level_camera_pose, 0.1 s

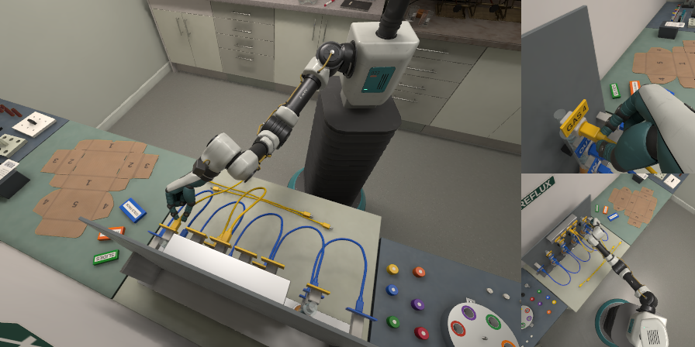R -242 586 269, -13 75 -65, -98 -1 19, 0, tips 14 37 124, 16 56 126, 6 45 63, -10 43 56, -22 42 51. Base. Camera 1679, -3 82 57, 100 4 0
R439646317487575435402499519000t500500500i500500500m500500500r500500500l500500500 B500500500

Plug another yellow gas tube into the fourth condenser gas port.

R440647314489574434401500517000t502509497i502489496r499500501
